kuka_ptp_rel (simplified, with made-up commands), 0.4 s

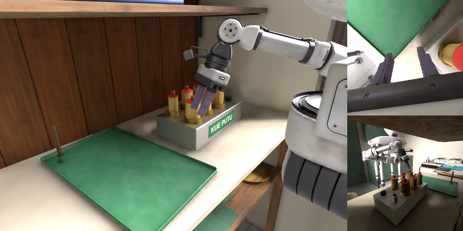R joints 86 100 -65 123 124 -85 152, 603 -64 181, 13 37 -92, 94 -34 -1, 45. Torso joints 525. Base. Camera 154 345 420, 75 -53 -40, -59 -81 -3

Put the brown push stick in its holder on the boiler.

PTP_REL {A1 -12.47, A2 0.20, A3 -3.65, A4 -5.01, A5 -2.25, A6 9.44, A7 3.97}
